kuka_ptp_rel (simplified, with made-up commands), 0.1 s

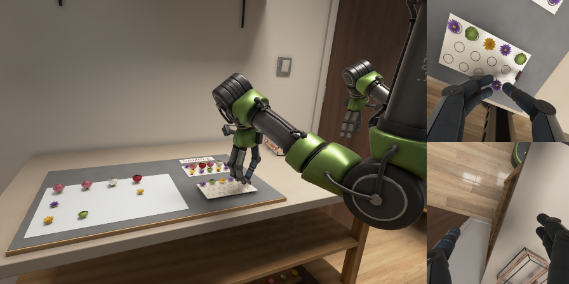R joints -5 16 106 -38 -103 -125, 559 -247 124, -1 0 -100, -42 91 0, 123, tips 0 -71 145, 12 70 146, -12 70 146. L joints 24 -4 120 43 -110 106, 417 296 62, 0 1 -100, 39 -92 -1, 14, tips 0 16 145, 12 -15 147, -12 -15 147. Torso joints 627. Base. Camera -140 607 337, 90 -35 -28, -35 -94 4

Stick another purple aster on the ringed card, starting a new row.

R: GRIP(124.2)
L: GRIP(0.0)
